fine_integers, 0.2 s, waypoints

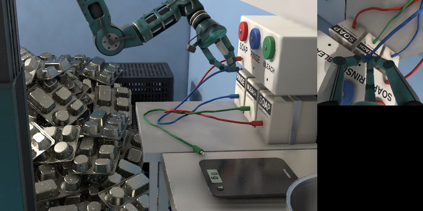R 571 -59 1080, 55 -16 -82, 3 98 -18, 6, tips 0 -22 151, 5 3 154, -5 3 155. Base. Camera 176 -1273 1414, 14 93 -35, 99 -14 2
57096,-5946,107972,-324,25482,-2383,619,0,-2243,15132,502,290,15355,-517,298,15477,0,0,0

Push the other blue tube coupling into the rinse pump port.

57123,-5953,107943,-339,25492,-2380,2301,0,-398,14224,-2308,-1316,13047,2505,-1414,12960,-5,0,0
